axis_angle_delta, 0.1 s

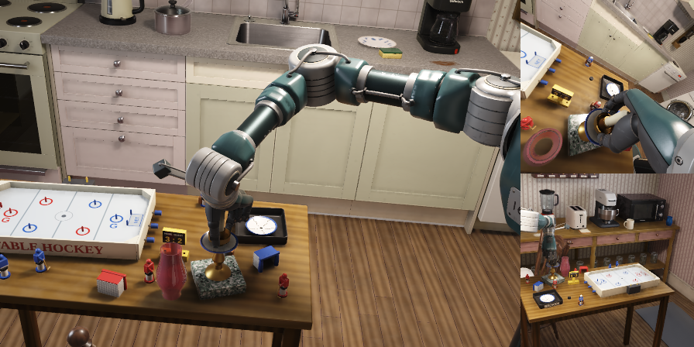R 480 -351 124, 3 -1 -100, -59 -80 -1, 35, tips 12 20 124, 24 70 125, 6 71 125, -10 42 56, -22 42 51. Camera 744 472 770, -33 -80 -50, -94 34 7

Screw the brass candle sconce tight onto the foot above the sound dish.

position: -0.1 0.0 -0.3; rotation: 0.03 0.01 -1.00 25.0; gripper: 2.0; thumb: 0.7 3.9 -1.4; index: -0.3 -1.8 -0.6; middle: -0.1 -2.0 -0.8; ring: 0.0 0.0 0.0; little: 0.0 0.0 0.0
